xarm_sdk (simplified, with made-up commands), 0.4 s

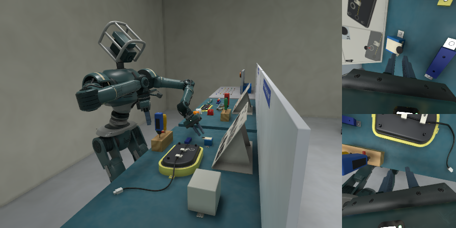R 328 -119 216, 11 7 -99, 61 -80 2, 34. L 472 219 67, 56 12 -82, -80 -18 -57, 19. Base. Camera 1015 -925 524, -54 80 -25, 83 55 -4
right.set_servo_cartesian([328.0, -118.7, 216.1, 179.1, -7.4, 37.4])
right.set_gripper_position(261)
left.set_servo_cartesian([471.6, 219.4, 66.8, -145.2, 0.0, -77.4])
left.set_gripper_position(148)
base.move(0.0, 0.0, 0.0)

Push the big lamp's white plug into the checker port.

right.set_servo_cartesian([338.7, -155.1, 196.4, 179.2, -9.4, 20.0])
base.move(0.1, -0.1, 0.0)
